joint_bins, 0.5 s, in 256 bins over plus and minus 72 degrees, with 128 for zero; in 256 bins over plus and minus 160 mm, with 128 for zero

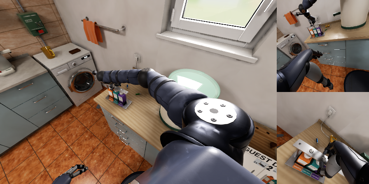R joints 69 26 -88 48 43 -79 110, 684 -348 166, 5 2 -100, 25 -97 -1, 16, tips 17 25 108, 17 67 108, 6 45 63, -10 43 56, -22 42 51. L joints -21 14 -1 125 53 -79 -33, 304 120 146, -18 -29 -94, -66 74 -10, 96, tips 15 12 123, 21 -106 124, 4 -106 125, -13 -107 122, -28 -104 102. Torso joints 926. Base. Head -44 47. Camera 108 -55 777, 49 -47 -73, -69 -72 0

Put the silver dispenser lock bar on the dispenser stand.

127 127 128 125 127 130 128 2 127 128 127 128 129 129 128 128 128 128 128 128 128 128 128 128 128 128 128 128 128 128 255 128 128 128 128 128 128 128 128 128 128 128 128 128 128 128 128 128 128 128 128 128
